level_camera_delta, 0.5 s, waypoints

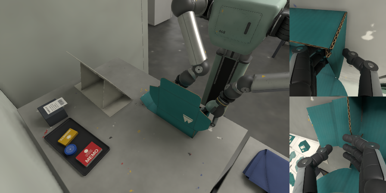R 84 695 687, -46 84 30, 58 54 -61, 22, tips 0 -21 145, 23 19 147, 0 19 146, -23 18 146. L 288 741 532, -48 87 -13, 63 23 -74, 21, tips 0 18 143, 23 -25 146, 0 -21 147, -23 -17 146. Base. Camera 1583, -2 71 71, 100 3 0

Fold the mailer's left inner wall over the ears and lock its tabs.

R502508503502499500501t500500500i500506501m500499500r500514502 L501502499499500499483t500487496i500511497m500512497r500507498 B500500500
